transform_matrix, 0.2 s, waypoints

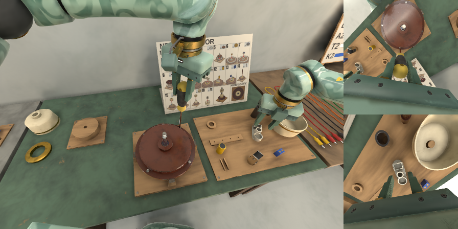R 509 -311 64, 1 0 -100, -30 -95 0, 39. L 462 7 233, -2 2 -100, 55 84 1, 31. Base. Head 6 50. Camera 162 7 496, 64 6 -77, 10 -100 0
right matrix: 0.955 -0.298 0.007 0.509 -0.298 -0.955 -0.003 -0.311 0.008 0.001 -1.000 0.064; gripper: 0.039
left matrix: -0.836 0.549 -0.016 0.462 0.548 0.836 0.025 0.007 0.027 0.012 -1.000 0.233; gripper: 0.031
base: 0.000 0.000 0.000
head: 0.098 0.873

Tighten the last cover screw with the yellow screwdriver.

right matrix: 0.955 -0.297 0.007 0.509 -0.297 -0.955 -0.003 -0.311 0.008 0.001 -1.000 0.064
left matrix: -0.488 0.873 -0.003 0.462 0.872 0.488 0.029 0.008 0.027 0.012 -1.000 0.231; gripper: 0.022
head: 0.100 0.874
